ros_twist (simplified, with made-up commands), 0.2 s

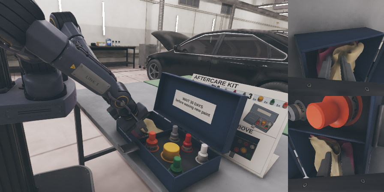R 416 -392 48, 51 26 -82, -82 -13 -56, 18. L 404 -310 49, 57 -8 -82, 82 13 55, 18. Base. Camera 180 -953 403, 37 87 -32, 93 -37 4

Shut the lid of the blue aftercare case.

right_twist: {linear: {x: -0.062, y: -0.024, z: 0.067}, angular: {x: 0.00, y: 0.00, z: 0.00}}
right_gripper: {position: 0.018}
left_twist: {linear: {x: -0.065, y: 0.004, z: 0.067}, angular: {x: 0.00, y: 0.00, z: 0.00}}
left_gripper: {position: 0.018}
cmd_vel: {linear: {x: 0.000, y: 0.000}, angular: {z: 0.00}}
